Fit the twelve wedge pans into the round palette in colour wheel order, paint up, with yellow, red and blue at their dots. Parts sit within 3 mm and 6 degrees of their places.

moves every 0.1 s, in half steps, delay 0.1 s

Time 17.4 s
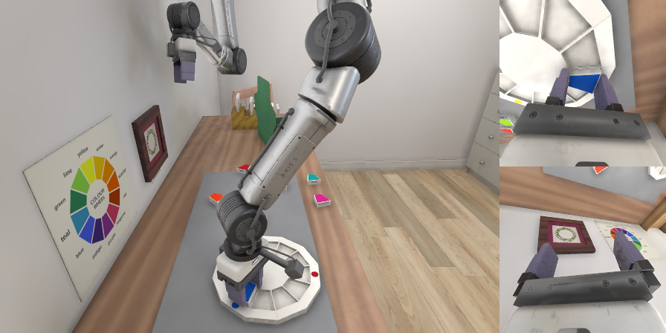C527 R450541473492596472543478412094e482536551 L495623349500600500440500420043e539512374

hold
hold
hold
hold
L500496500
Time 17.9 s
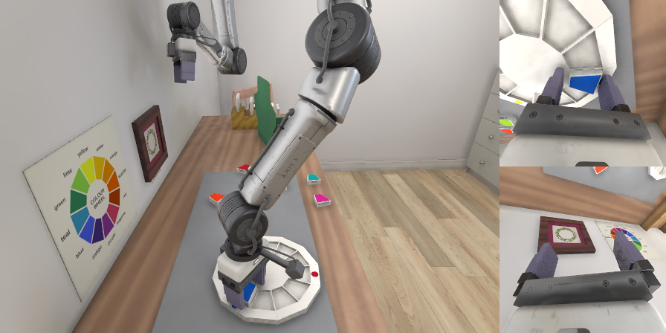C527 R450541473492596472543478412094e482536551 L495623349500600500440500420058e539512375

L499488502
L502476501
L502464501
L508462514500498500500
L516470537500494500500e538474478
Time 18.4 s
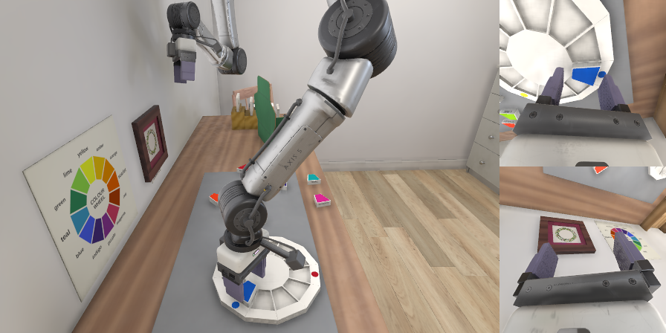C527 R450541473492596472543478412094e482536551 L495617350500600500440500420058e543509371

L528484560501488498500
L536492578502484501500
L540498590502484501500
L543500594500484500500
L540502595500482500500
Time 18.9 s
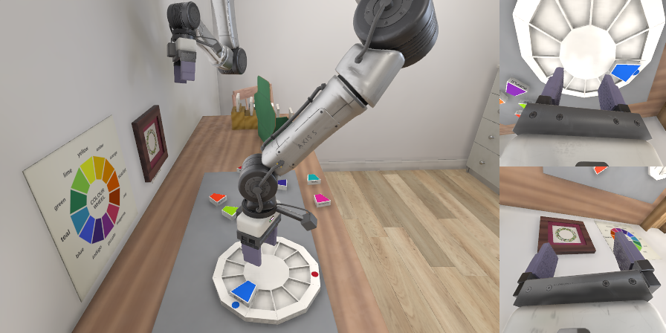C527 R450541473492596472543478412094e482536551 L504613369500600500450500413058e556505369

L543502594500482500500
L543500594500482500500
L543500594503484499500
L541500593502484501500
L541500593500482500500
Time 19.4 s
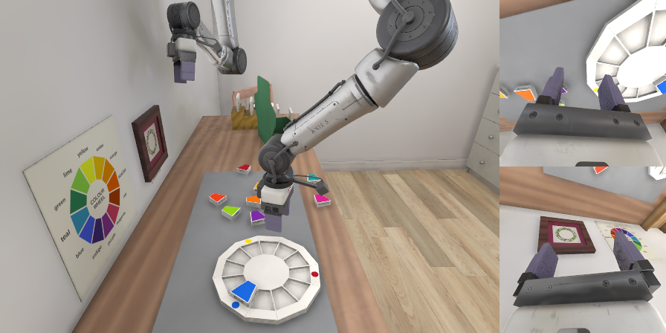C527 R450541473492596472543478412094e482536551 L516613395500600500465500406058e568508375

L543502594500482500500
L543502594500482500500
L543500594500484500500
L541500593500484500500e529518542
L541500593501482498500
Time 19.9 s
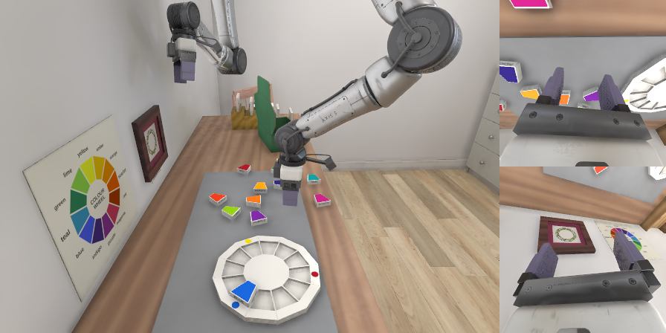C527 R450541473492596472543478412094e482536551 L528613421500600500481500402058e578513387

L541500593500482500500
L544500595500484500500
L543500594500484500500
L541500593500482500500
L543500594500482500500
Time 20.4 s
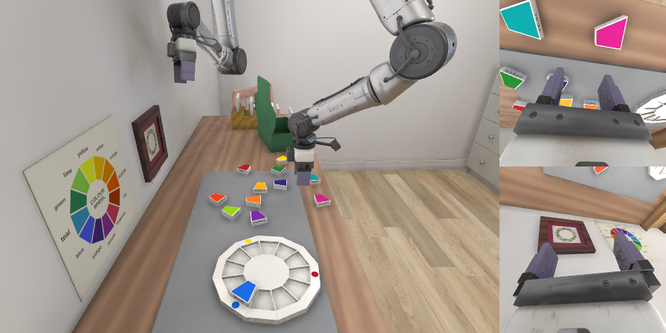C527 R450541473492596472543478412094e482536551 L539613447500600500497500400058e587517402

L541504589500484500500e521510560
L536510578500486500500
L525516556500490500500
L517518535
L505514515500498500500
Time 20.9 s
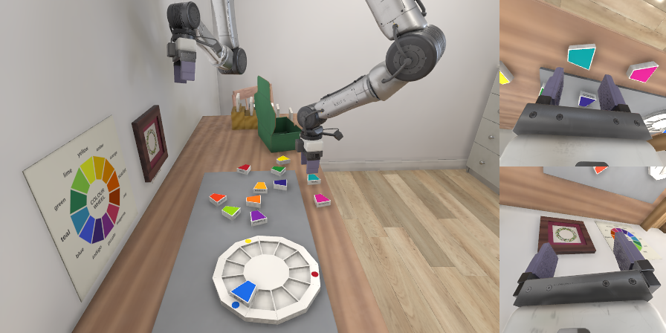C527 R450541473492596472543478412094e482536551 L548616468500600500510500401058e592520418

L501510503
hold
hold
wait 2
L502500501
L503502502
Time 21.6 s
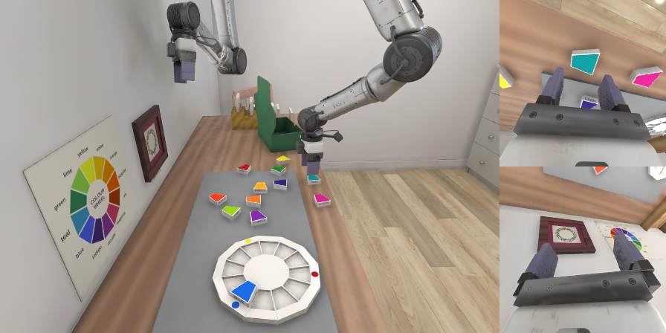C527 R450541473492596472543478412094e482536551 L549618468500600500511500401058e592521421

L506512501500502500500
L506524501
L504536500500502500500
L502542501500502500490
L500532500
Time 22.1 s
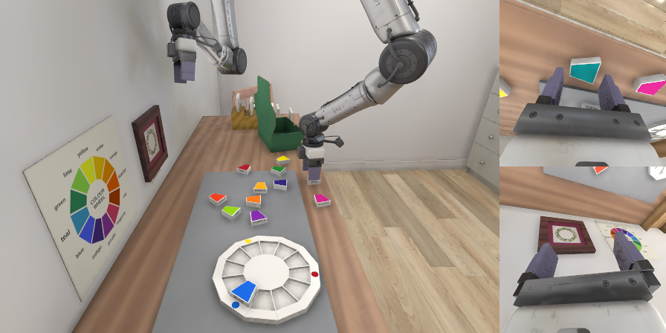C527 R450541473492596472543478412094e482536551 L550624469500600499509500400058e590522422

L500516500
hold
L500502500
L500500500500500500490
L500500500
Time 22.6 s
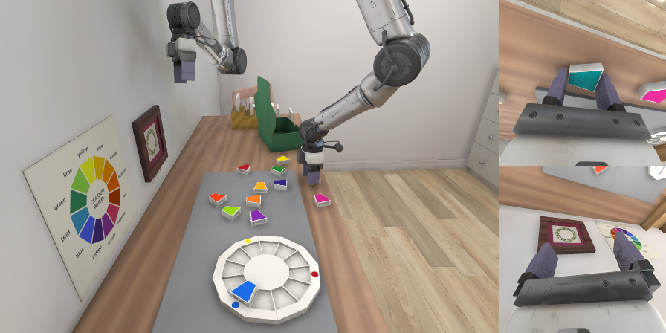C527 R450541473492596472543478412094e482536551 L550627469500600500509500400044e588524424

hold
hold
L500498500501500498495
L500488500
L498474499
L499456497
